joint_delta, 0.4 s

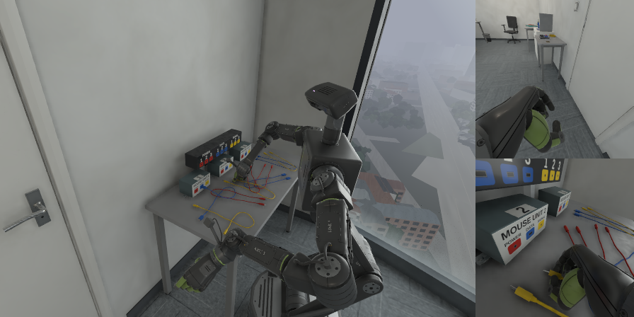R joints 73 54 -116 99 -142 85 -1, 443 -418 745, 39 -11 -91, -26 -97 0, 0, tips 18 36 105, 19 56 107, 6 43 68, -10 40 61, -21 40 55. L joints 45 84 -68 121 18 -62 146, 475 427 901, 60 -22 -77, -35 -94 0, 11, tips 17 -28 106, 18 -66 108, 6 -43 74, -10 -40 66, -22 -39 60. Torso joints 409. Base. Camera 255 921 1609, 12 -88 -46, -99 -16 5

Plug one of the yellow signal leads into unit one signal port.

R509510501517500511498500t500506497i501493497m500501496r500500497l500501498 L500500500500500500500501t500500500i500500500m500500500r500499499l501500499 B500500500
